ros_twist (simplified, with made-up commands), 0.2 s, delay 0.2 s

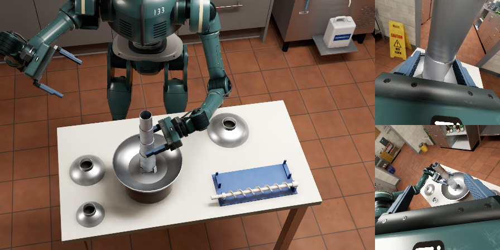R 516 -199 1291, 23 88 -42, 84 -40 -38, 110. L 555 34 1001, 36 -90 -26, -93 -37 0, 72. Base. Camera 1576 140 2470, -60 2 -80, -2 100 4

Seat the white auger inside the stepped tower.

right_twist: {linear: {x: 0.000, y: 0.000, z: 0.000}, angular: {x: 0.00, y: 0.00, z: 0.00}}
right_gripper: {position: 0.110}
left_twist: {linear: {x: -0.051, y: 0.192, z: -0.002}, angular: {x: 0.37, y: -0.03, z: 0.05}}
left_gripper: {position: 0.047}
cmd_vel: {linear: {x: 0.000, y: 0.000}, angular: {z: 0.00}}
